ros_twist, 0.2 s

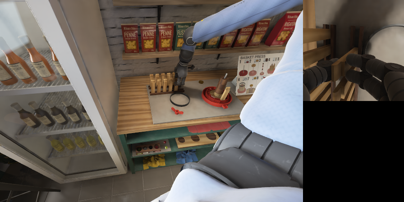R 637 -648 113, 22 -12 -97, -87 43 -25, 7, tips 0 -33 176, 15 -3 168, -15 -3 169. Base. Camera 122 -56 638, 60 -41 -68, -57 -82 0

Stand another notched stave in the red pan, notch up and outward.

twist: {linear: {x: -0.001, y: 0.002, z: 0.028}, angular: {x: 0.00, y: 0.00, z: 0.00}}
gripper: {position: 0.000}
thumb: {thumb_x: 0.000, thumb_y: 0.000, thumb_z: 0.000}
index: {index_x: 0.000, index_y: 0.000, index_z: 0.000}
middle: {middle_x: 0.000, middle_y: 0.000, middle_z: 0.000}
cmd_vel: {linear: {x: 0.000, y: 0.000}, angular: {z: 0.00}}
